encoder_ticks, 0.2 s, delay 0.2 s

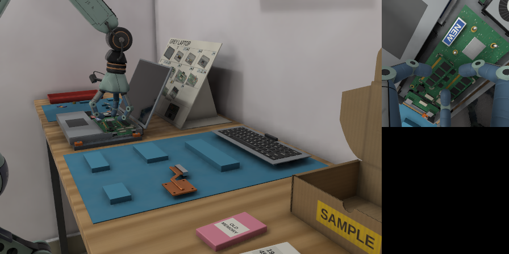R joints 4 16 115 2 48 -12, 368 -25 36, -16 3 -99, 98 11 -15, 48, tips 0 -32 133, 28 15 132, -28 16 133. Torso joints 210. Base. Camera 99 -1183 345, 41 87 -28, 90 -43 -2
2096,2233,3356,2073,2592,1914,48,0,-32,133,28,15,132,-28,16,133,210,0,0,2048

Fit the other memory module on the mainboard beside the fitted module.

2091,2183,3396,2063,2545,1927,48,0,-31,133,27,15,132,-28,17,133,210,0,0,2048
